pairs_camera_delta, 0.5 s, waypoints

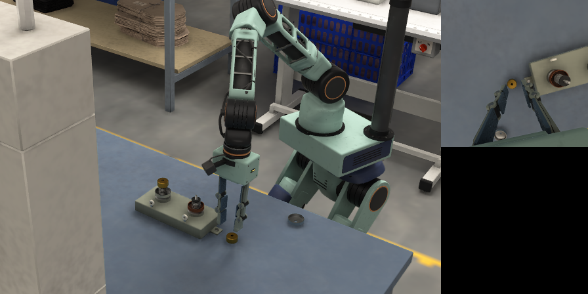R 24 173 1706, -7 88 46, -82 -32 48, 36. Base. Camera 1068, 3 -86 -50

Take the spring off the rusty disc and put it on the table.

position x=-48 y=-73 z=+4 rotation rx=-13.1 ry=+2.0 rz=+13.7 | base forward=+0 left=+0 turn_left=+0.0
